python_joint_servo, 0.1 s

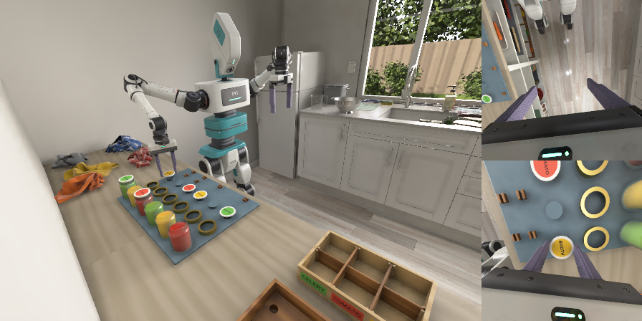R joints 54 133 -88 133 -89 55 18, 138 -504 915, 0 -1 -100, -30 -95 1, 61. L joints 125 9 -104 71 -55 95 -121, 472 22 1181, 0 0 -100, 0 100 0, 128. Torso joints 403. Base. Camera 1150 -921 1419, -67 62 -42, 70 71 -7
right.servo_j([0.935, 2.324, -1.536, 2.320, -1.552, 0.960, 0.308])
right.gripper.move(0.061)
left.servo_j([2.188, 0.155, -1.812, 1.239, -0.955, 1.655, -2.106])
left.gripper.move(0.128)
torso.move(0.403)
base.move(0.000, 0.000, 0.000)

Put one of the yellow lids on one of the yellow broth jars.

right.servo_j([0.959, 2.367, -1.434, 2.218, -1.399, 1.073, 0.148])
right.gripper.move(0.055)
left.servo_j([2.188, 0.153, -1.812, 1.235, -0.954, 1.657, -2.107])
